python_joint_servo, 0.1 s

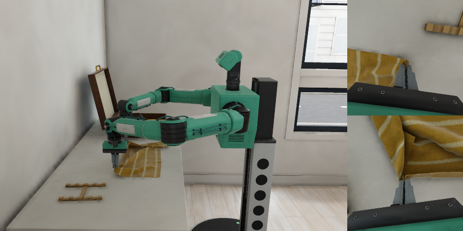R joints 88 28 -90 84 -92 88 -133, 660 -121 64, 0 1 -100, -15 99 1, 2. L joints 94 42 -100 87 93 -82 -45, 659 260 61, 0 0 -100, 100 0 0, 3. Torso joints 581. Base. Camera 405 1667 686, -2 -97 -25, -100 1 2
right.servo_j([1.528, 0.489, -1.574, 1.466, -1.598, 1.532, -2.314])
right.gripper.move(0.002)
left.servo_j([1.639, 0.736, -1.746, 1.526, 1.624, -1.438, -0.785])
left.gripper.move(0.003)
torso.move(0.581)
base.move(0.000, 0.000, 0.000)

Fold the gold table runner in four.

right.servo_j([1.509, 0.454, -1.583, 1.409, -1.619, 1.508, -2.291])
right.gripper.move(0.004)
left.servo_j([1.634, 0.724, -1.781, 1.476, 1.627, -1.399, -0.824])
left.gripper.move(0.000)
torso.move(0.578)
